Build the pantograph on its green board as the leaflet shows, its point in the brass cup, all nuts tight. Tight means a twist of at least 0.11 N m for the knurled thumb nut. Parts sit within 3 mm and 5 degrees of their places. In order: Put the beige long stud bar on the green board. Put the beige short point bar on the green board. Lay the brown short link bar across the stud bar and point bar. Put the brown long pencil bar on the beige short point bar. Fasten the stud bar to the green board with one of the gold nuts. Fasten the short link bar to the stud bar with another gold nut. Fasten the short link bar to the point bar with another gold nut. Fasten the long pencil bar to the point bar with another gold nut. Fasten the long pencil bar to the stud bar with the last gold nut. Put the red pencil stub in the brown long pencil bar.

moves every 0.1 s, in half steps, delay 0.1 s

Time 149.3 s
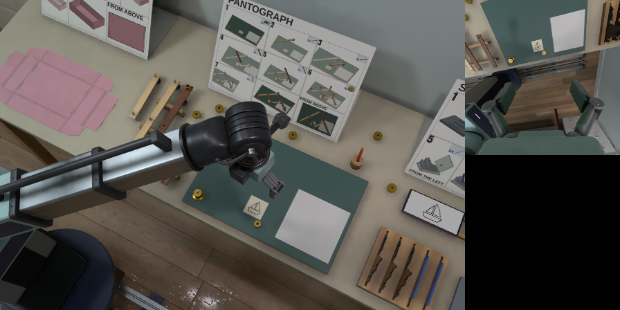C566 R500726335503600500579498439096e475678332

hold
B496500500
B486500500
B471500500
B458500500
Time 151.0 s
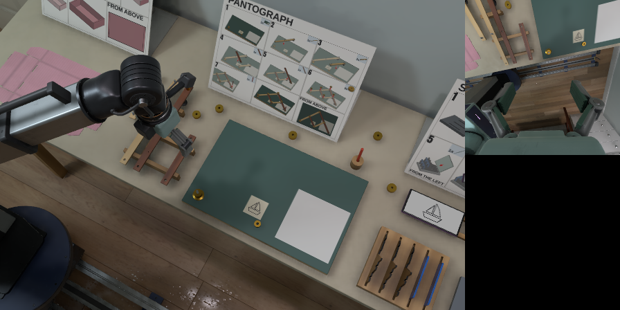C566 R455726359503600500579498439096e430678356

hold
hold
R491514508504498499460
R483530517509498495460
R467556529514496492460
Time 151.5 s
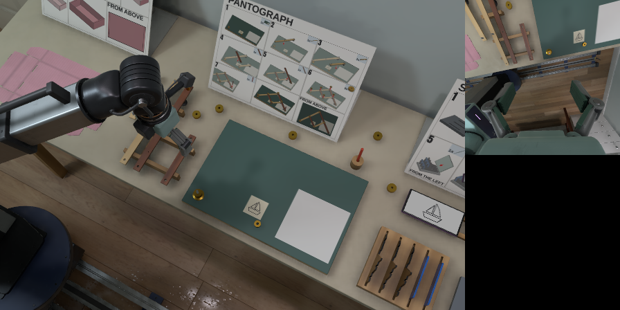C566 R454728360503600502579499439086e428680356

R454578541521494488460
R441598554529492487471
R434610561533490482500
R429616565534490481500
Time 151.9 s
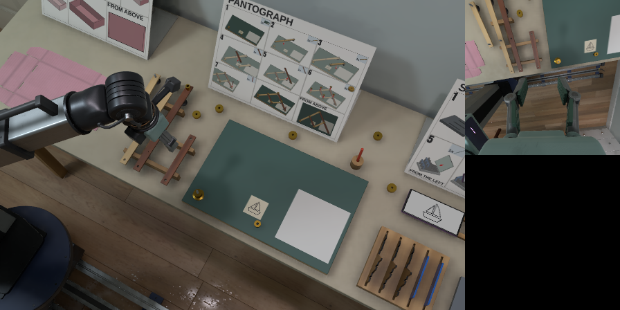C566 R445742368510598516582501442056e416693355

R426618565534490481500
R426618565534490481500
R425620566534490478500
R426620568534490478500
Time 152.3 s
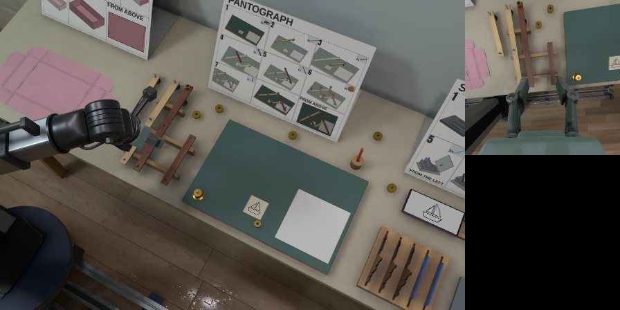C566 R435759377518593532585502447043e403708355

R426618565534490478500
R431610561532490478500
R437600555529492481500
R450580543522494485500
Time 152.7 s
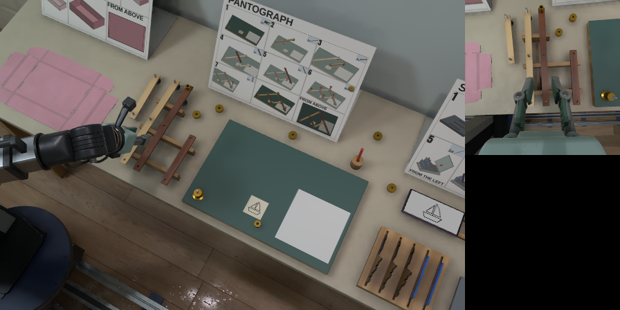C566 R423780388527582551588501452034e383733355

R464558532517496489500
R478534518
hold
R496506504
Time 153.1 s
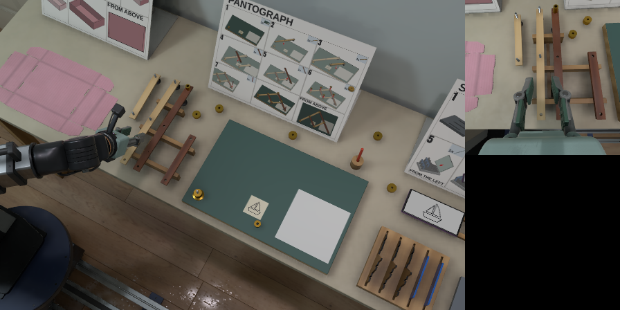C566 R418787392530576557589500454034e377742355

hold
hold
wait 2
R499516501
R497532503499502499500
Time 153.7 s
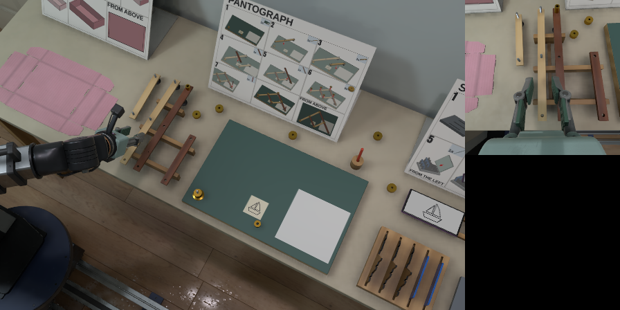C566 R418788392529576558589500454034e377742355

R496548504
R496556504
R499556501500502500500
R500550500
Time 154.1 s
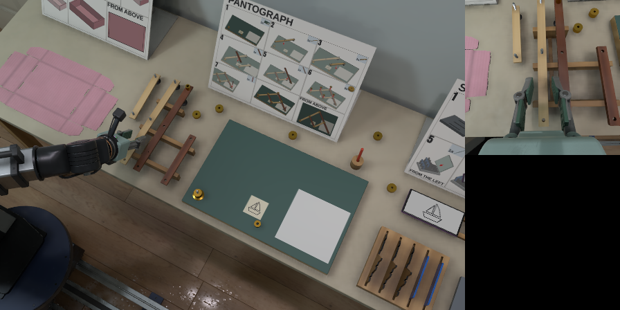C566 R417796393531576557588500453034e376749356

R499534499
hold
hold
R500502500
